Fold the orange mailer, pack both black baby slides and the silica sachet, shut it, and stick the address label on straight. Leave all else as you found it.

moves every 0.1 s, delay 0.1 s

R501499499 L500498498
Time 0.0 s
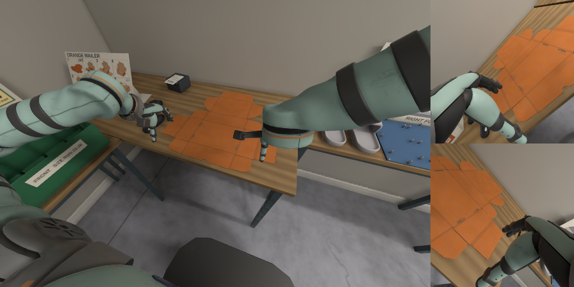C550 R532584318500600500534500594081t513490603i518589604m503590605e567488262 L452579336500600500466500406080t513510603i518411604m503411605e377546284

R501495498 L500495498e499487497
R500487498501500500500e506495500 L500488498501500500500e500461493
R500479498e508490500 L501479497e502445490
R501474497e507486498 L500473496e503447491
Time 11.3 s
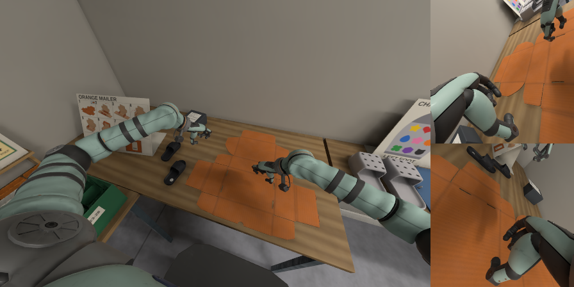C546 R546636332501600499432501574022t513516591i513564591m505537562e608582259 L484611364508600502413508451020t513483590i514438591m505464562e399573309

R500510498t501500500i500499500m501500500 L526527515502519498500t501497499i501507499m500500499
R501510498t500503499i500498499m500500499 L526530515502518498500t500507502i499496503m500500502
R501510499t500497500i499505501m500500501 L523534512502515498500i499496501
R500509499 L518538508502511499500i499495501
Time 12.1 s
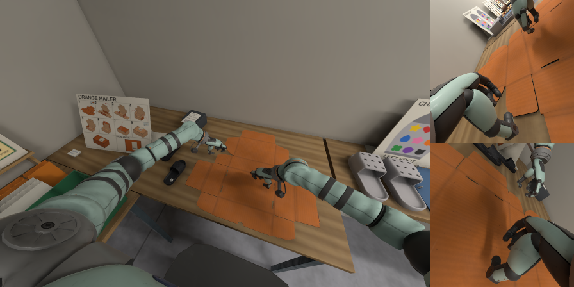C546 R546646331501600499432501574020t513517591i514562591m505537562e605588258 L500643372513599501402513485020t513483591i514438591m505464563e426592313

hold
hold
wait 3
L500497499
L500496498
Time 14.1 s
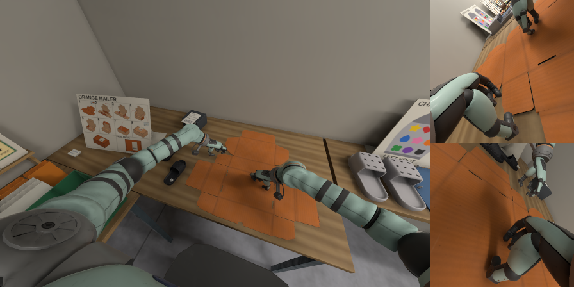C545 R546650332501600499432501574020t513517590i514561590m505537562e603590258 L500644372512599502402512485020t513483591i514438591m505464563e427593313

hold
hold
hold
hold
L500499499
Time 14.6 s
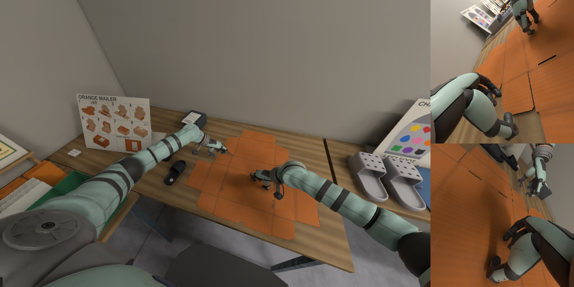C546 R546650332501600499432501574020t513517591i514562591m505537562e603590257 L500644372512599502402512485020t513483591i514438591m505464563e427593313

R501502499i499501501 L500502499
R501505499 L501506499500500501500
R501507498 L501507499500500502500
R502510498499500499500 L502507500
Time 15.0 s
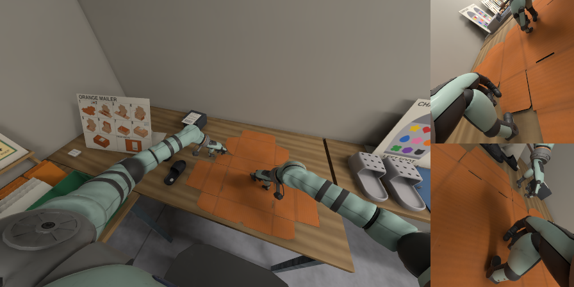C545 R546650332500600499432501574020t513517590i514562590m505537562e603590258 L500647372511599502402511485020t513483591i514438591m505464563e429594313

L502508501499500501500
Ri499501503 L502507501499500502500
R501509499i499501503 L504504500
Rt501499501 L506501499
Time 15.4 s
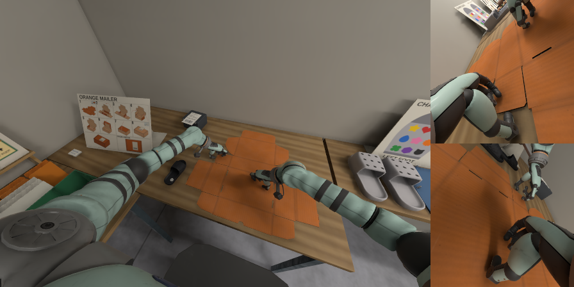C545 R546650333501600499432501574020t513517590i514562590m505537562e603590259 L501650373509600501401509485020t513483591i514438591m505464563e432594314

Ri499502504 L507500498
Rt501499502 L506499498501500499500
L505498498502500492500
Ri499503505 L503496498502500484500
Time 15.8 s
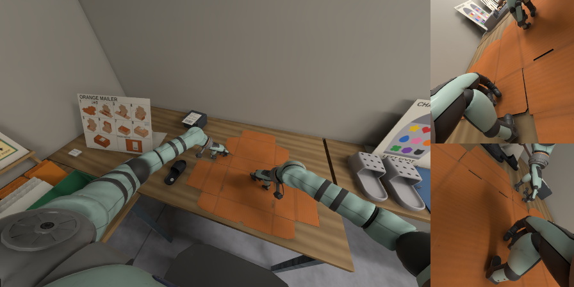C545 R546650333501600499432501574020t513516590i514561590m505537562e603590259 L503650372511599502402511485022t512485591i514438591m505464563e433595314

L502494498502500481500t502498499
L503491498503500481500t503497498
Ri499505505 L504488498503500482500
L504486498502500484500t504495498
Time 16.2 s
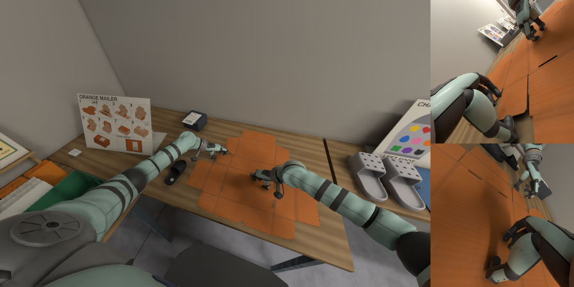C545 R547650333501600499432501574020t514516590i514560590m505537562e604590259 L504647372537593505408537487022t512486591i514438591m505464563e430600308

Ri498506505 L506485498502500490500
L508485497501500496500t504496499
Ri498507505 L510484496
L513485496
